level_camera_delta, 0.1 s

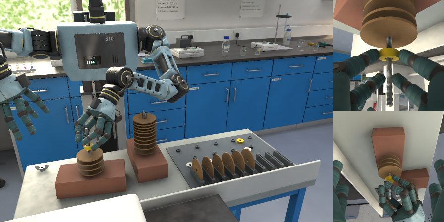R -363 310 653, 37 93 5, -14 0 99, 112, tips 19 -66 131, 19 66 131, -19 66 131, -19 -66 131. L -232 383 671, -39 69 -61, 84 -1 -55, 22, tips 18 19 131, 19 -19 131, -19 -12 129, -19 12 129. Base. Camera 534, 0 39 92, 100 0 0

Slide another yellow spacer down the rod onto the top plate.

R500500500500500500500t500500500i500500500m500500500r500500500 L501515501500500500484t500495499i500507498m500500500r500500500 B500500500
